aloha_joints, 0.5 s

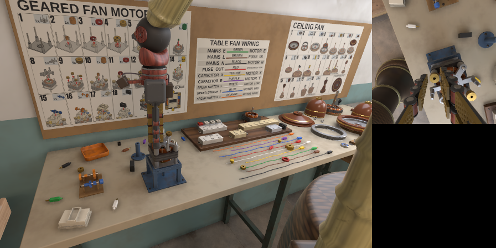R joints -54 14 32 93 0 40 134, 351 448 174, 0 0 -100, 98 18 0, 24. Torso joints 273. Camera -174 368 459, 91 -1 -41, 1 -100 4
[-0.949, 0.252, 0.564, 1.623, -0.002, 0.699, 2.343, 0.19, 0.273]

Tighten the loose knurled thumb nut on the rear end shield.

[-0.951, 0.245, 0.561, 1.625, -0.004, 0.706, 1.265, 0.19, 0.273]
